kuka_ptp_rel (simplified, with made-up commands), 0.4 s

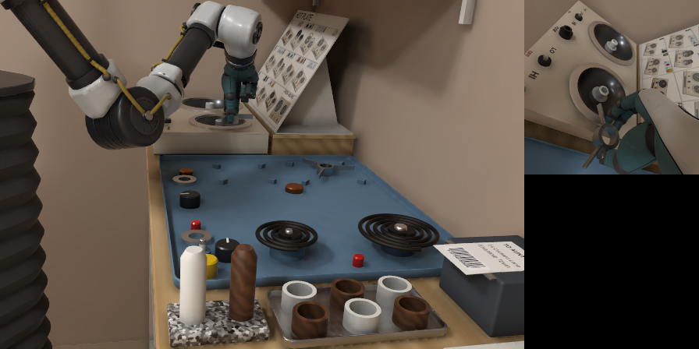R joints 26 17 100 34 -90 -19, 538 -272 106, 0 1 -100, 89 46 1, 28, tips 15 24 125, 24 67 125, 6 67 125, -10 43 56, -22 42 51. Torso joints 423. Base. Camera -498 -858 369, 85 41 -32, 45 -89 6

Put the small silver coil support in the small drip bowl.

PTP_REL {A1 10.55, A2 -11.32, A3 -15.44, A4 -11.20, A5 3.42, A6 -3.38}
GRIP(13.5)
